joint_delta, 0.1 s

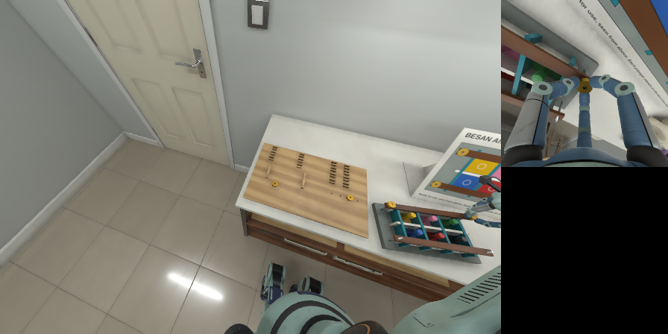R joints 43 52 56 7 66 31, 462 -453 886, 0 -1 -100, 24 -97 1, 18, tips 0 -17 146, 15 8 146, -15 9 146. Torso joints 239. Base. Head 19 58. Camera 40 233 1473, 51 18 -84, 33 -94 0

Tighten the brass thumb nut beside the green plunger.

R501498503503498772485t500523487i473484480m527484481 B500500500
